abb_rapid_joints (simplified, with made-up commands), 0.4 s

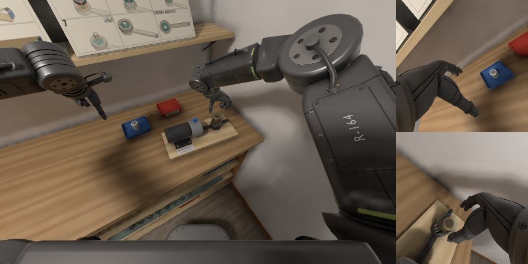R joints 115 1 -136 74 99 -80 128, 598 -92 145, 0 0 -100, 41 -91 0, 67, tips 13 0 105, 20 79 106, 5 79 105, -8 34 56, -18 33 50. L joints 146 64 -139 122 73 -81 92, 478 335 246, 0 -1 -100, -78 -63 0, 81, tips 13 11 103, 20 -89 104, 5 -90 105, -8 -34 56, -18 -33 50. Torso joints 729. Base. Head 0 50. Camera 131 2 545, 64 0 -77, 0 -100 0
T_ROB_R: MoveAbsJ [115.1,1.5,-135.7,73.8,98.9,-79.9,127.7], v10, fine, tool0;
T_ROB_R: g_MoveTo 66.6;
T_ROB_R: Set_thumb [12.6,-0.2,104.6];
T_ROB_R: Set_index [19.6,79.1,105.6];
T_ROB_R: Set_middle [5.3,78.9,105.3];
T_ROB_R: Set_ring [-8.3,33.6,55.8];
T_ROB_R: Set_little [-17.8,32.8,50.3];
T_ROB_L: MoveAbsJ [146.4,63.6,-139.1,122.3,73.3,-81.1,91.8], v10, fine, tool0;
T_ROB_L: g_MoveTo 80.6;
T_ROB_L: Set_thumb [12.7,10.6,103.2];
T_ROB_L: Set_index [19.7,-89.0,104.3];
T_ROB_L: Set_middle [5.5,-89.5,105.2];
T_ROB_L: Set_ring [-8.0,-33.7,55.8];
T_ROB_L: Set_little [-18.2,-32.9,50.0];
Set_torso [729.5];
Set_base [0.0,0.0,0.0];
Set_head [0.0,50.3];

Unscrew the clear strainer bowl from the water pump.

T_ROB_R: MoveAbsJ [113.9,1.1,-135.9,73.2,98.5,-79.7,128.2], v30, fine, tool0;
T_ROB_R: g_MoveTo 67.0;
T_ROB_R: Set_thumb [12.3,-0.5,104.5];
T_ROB_R: Set_index [19.6,78.9,105.4];
T_ROB_R: Set_middle [5.3,79.3,105.3];
T_ROB_R: Set_ring [-8.4,33.9,55.1];
T_ROB_R: Set_little [-17.2,32.8,50.4];
T_ROB_L: MoveAbsJ [146.4,63.7,-139.1,122.3,73.4,-81.1,91.7], v10, fine, tool0;
T_ROB_L: Set_thumb [12.6,10.3,103.3];
T_ROB_L: Set_index [19.2,-89.0,104.2];
T_ROB_L: Set_middle [5.5,-89.5,105.3];
T_ROB_L: Set_ring [-8.2,-33.9,56.2];
T_ROB_L: Set_little [-18.1,-33.0,50.0];
